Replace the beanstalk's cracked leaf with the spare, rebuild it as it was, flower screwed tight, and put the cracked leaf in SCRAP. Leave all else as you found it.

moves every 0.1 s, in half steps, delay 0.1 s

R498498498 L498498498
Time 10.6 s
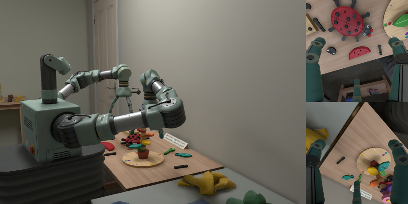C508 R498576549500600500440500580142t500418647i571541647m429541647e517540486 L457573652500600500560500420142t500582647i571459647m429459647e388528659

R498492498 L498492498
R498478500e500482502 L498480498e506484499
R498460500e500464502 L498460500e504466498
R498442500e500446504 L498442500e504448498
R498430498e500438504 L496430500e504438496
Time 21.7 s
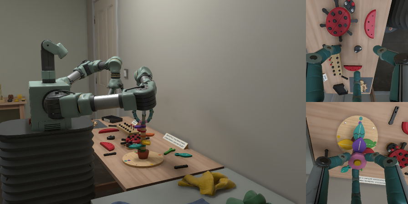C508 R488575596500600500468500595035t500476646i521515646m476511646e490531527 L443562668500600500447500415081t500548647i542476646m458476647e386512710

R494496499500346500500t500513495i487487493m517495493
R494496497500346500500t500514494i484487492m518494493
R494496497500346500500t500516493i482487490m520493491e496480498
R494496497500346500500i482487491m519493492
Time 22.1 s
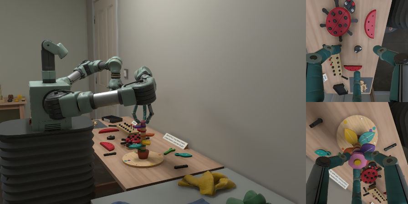C508 R488575596500600500414500551035t500476646i523513646m477512646e490527527 L443563668500600500447500415081t500548647i542476646m458476647e386512710

R494496495500346500500
R494496495500346500500
R494496495500346500500
R494496495500346500500t500515494i483488492m518494493
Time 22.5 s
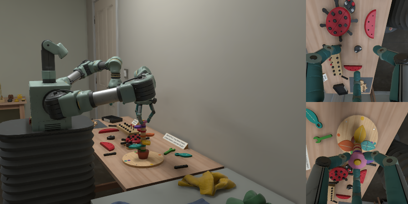C508 R488574596500600500404500471035t500476646i523513646m477512646e489524526 L443563668500600500447500415081t500548647i542476646m458476647e386512710

R494496495500346502500
R497496494500346502500
R497496494500346500500
R497498494500346500500t500515494i483489492m516495493
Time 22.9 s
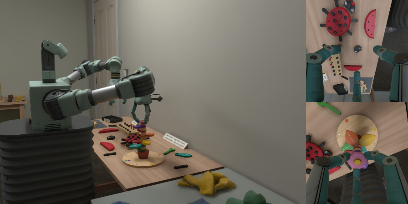C508 R488574596500600500456500410035t500475647i524512646m478512646e488519526 L442563668500600500447500415081t500548647i542476646m458476647e386512710

R499496494500346500500
R498498496500348500500
R498498496500348500500t500514494i484490492m514495494
R498498496500346500500
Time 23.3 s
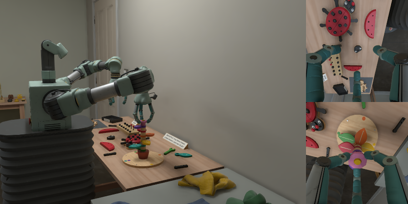C508 R487574596500600500535500406035t500475647i524512646m479513646e487516525 L442563668500600500447500415081t500548647i542476646m458476647e386512710

R498498496500346500500
R500496498500346500500
R500496498500346500500t500515494i481489491m515493493
R500496498500346500500
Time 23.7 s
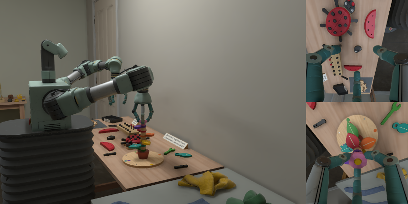C508 R487574596500600500592500461035t500476646i525512646m479513646e486513525 L442563668500600500447500415081t500548647i542476646m458476647e386512710

R498496498500346500500
R498496500500346500500
R498496500500354500500t500511496i486491494m512494495
R498498500500390500500t500504499i495497499m504498499
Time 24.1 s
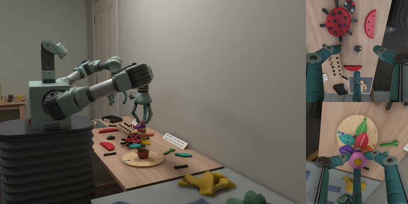C508 R488574596500600500591500541035t500476646i524513646m479513646e485511525 L443563668500600500447500415081t500548647i542476646m458476647e386512710

Rt500499500i501500500m500501500
R496498500t500498500i502501500m499501500
Rt500497500i503501500m498502500
Rt500496500i504502500m497502500
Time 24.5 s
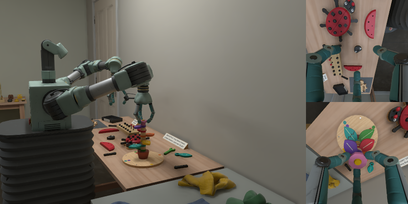C508 R488574596500600500562500578039t500474647i526514647m476514647e484509525 L443562668500600500447500415081t500548647i542476646m458476647e386512710

Rt500492500i505503500m494504500
Ri503502500m495503500
hold
Rm499500500
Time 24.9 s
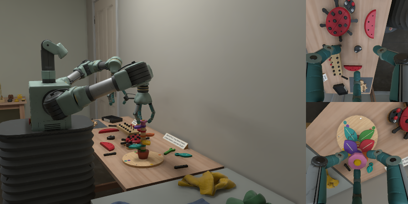C508 R488574596500600500562500579052t500466647i530516647m471517647e484509525 L443563668500600500447500415081t500548647i542476646m458476647e386512710

hold
hold
R498498498500544500500
R498498498500590500500
R498496498500630500500
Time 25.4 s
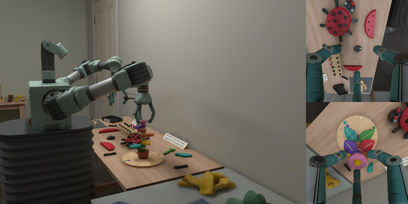C508 R488574596500600500564500577052t500466647i530517647m470517647e484510525 L443563668500600500447500415081t500548647i542476646m458476647e386512710

R498496500500646500500
R498498500500652500500
R498498500500654500500
R498498498500654500500
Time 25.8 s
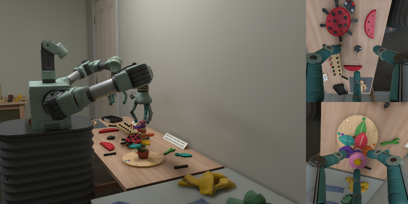C508 R488574596500600500599500516052t500466647i530517647m470517647e485511525 L443562668500600500447500415081t500548647i542476646m458476647e386512710

R498498498500654500500
R498498498500654500500
R498498498500654500500
R498498498500654500500
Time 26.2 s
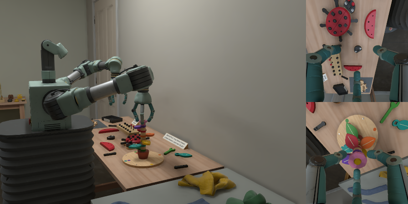C508 R488574596500600500579500439052t500466647i530517647m470517647e486513525 L443563668500600500447500415081t500548647i542476646m458476647e386512710

R498496498500654500500e509528507
R498498498500654500500
R498498498500654500500
R498498500500654500500
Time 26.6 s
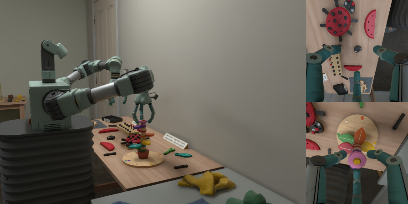C508 R488574596500600500499500400052t500466647i530517647m470517647e487518525 L443563668500600500447500415081t500548647i542476646m458476647e386512710

R498498500498654500500
R496498500498654500500
R498498500498654500500
R498498498500652500500
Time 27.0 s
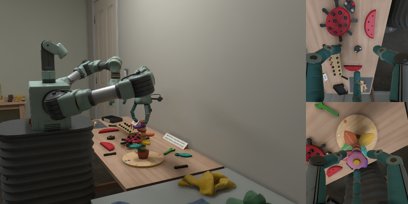C508 R488574596500600500433500425052t500466647i530517647m470517647e488520526 L443562668500600500447500415081t500548647i542476646m458476647e386512710

R498496498500652500500
R498498498500654500500
R498496498500654500500
R498498500500654500500
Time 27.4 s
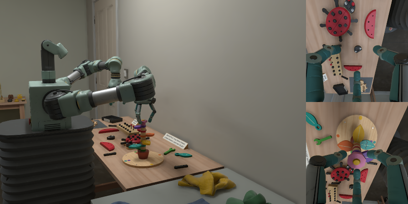C508 R488574596500600500400500497052t500466647i530517647m470517647e489524526 L443562668500600500447500415081t500548647i542476646m458476647e386512710

R498498500500654500500
R496498500500654500500
R498498498500654500500
R498498498498654500500
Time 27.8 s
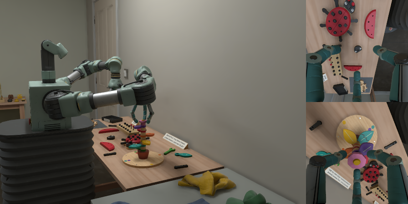C508 R488574596500600500430500571052t500466647i530517647m470517647e490528527 L443562668500600500447500415081t500548647i542476646m458476647e386512710

R498498498498654500500e506542515
R498498500500654500500
R498498500500650500500
R498498498500638500500e504544519
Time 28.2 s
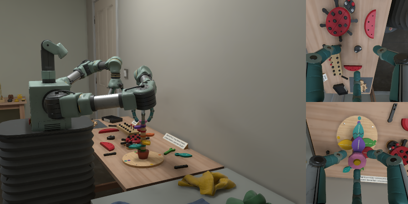C508 R488574596500600500514500599052t500466647i530517647m470517647e491536529 L443562668500600500447500415081t500548647i542476646m458476647e386512710

R498498498500624500500
R498498498500608500500
R496498500500574500500
R496498500500542500500
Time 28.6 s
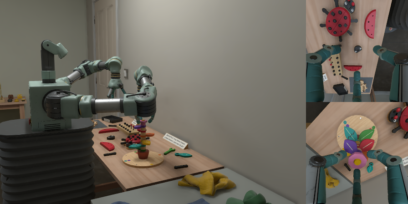C508 R488574596500600500568500574052t500466647i530517647m470517647e491542531 L443563668500600500447500415081t500548647i542476646m458476647e386512710

hold
Rt500505500i495498500m505497500
Rt500509500i492496500m507496500
Rt500507498i491496497m508495497
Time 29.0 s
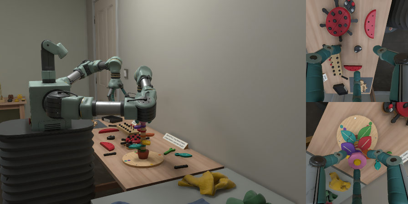C508 R488574596500600500580500560048t500468647i528516647m472516647e491546533 L443562668500600500447500415081t500548647i542476646m458476647e386512710

Rt500503500i497499500m503498500
Rt500502499i497498499m504498499
Rt500511497i486492495m514492495
Rt500519492i476486488m524486488
Rt500522490i472484484m529484483
Ri473485485m528485484
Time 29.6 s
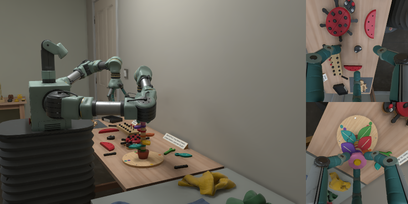C508 R488574596500600500580500560035t500475646i523512646m476513646e491546533 L443563668500600500447500415081t500548647i542476646m458476647e386512710

Rt500519491i474486485m527486485
Ri475487486m526486486
Rt500518492
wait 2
R498496498500454500500i475487487m526487486e501484494
R498496498500410500500e500460484 Le504500498
R498496498500370500500
R498496500502354500500i475488487
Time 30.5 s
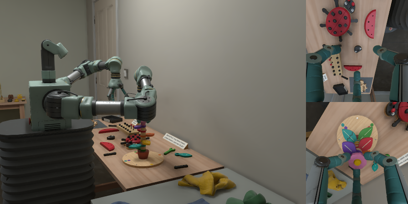C508 R488574596500600500569500573035t500476645i523513646m476513646e492544532 L443562668500600500447500415081t500548647i542476646m458476647e386512710

R498496500502350500500
R498496500500348500500
R498496500500348500500
R496496500500346500500
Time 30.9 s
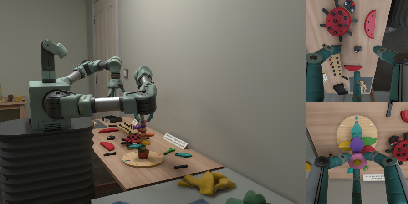C508 R488574596500600500497500600035t500476645i522513646m476512646e491537529 L443562668500600500447500415081t500548647i542476646m458476647e386512710

R496496500500346500500
R496496500500346500500
R496496500500346500500t500517492m526489486
R494496499500346500500
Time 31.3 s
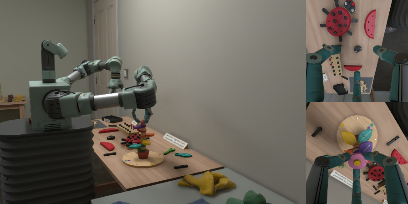C508 R488574596500600500425500566035t500475646i522513646m476512646e490531527 L443563668500600500447500415081t500548647i542476646m458476647e386512710

R494496499500346500500
R494496499500346500500
R494496499500346500500
R494496497500348500500t500519492i474488486m527489486
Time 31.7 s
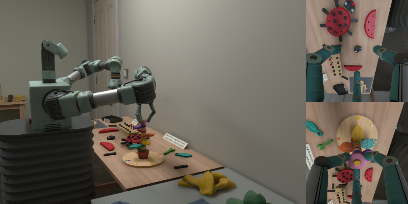C508 R488574596500600500400500491035t500475646i523512646m476512646e489525526 L443563668500600500447500415081t500548647i542476646m458476647e386512710

R494496497500348500500
R494496497500346500500e496484502
R494496497500346500500
R494496497500346500500
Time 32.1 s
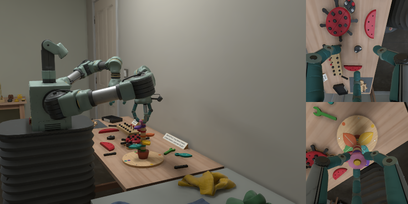C508 R488574596500600500438501421035t500475646i523512646m477512646e488521526 L443563668500600500447500415081t500548647i542476646m458476647e386512710

R494496495500346500500
R494496495498346500500
R496496496498346500500
R496496496498346500500
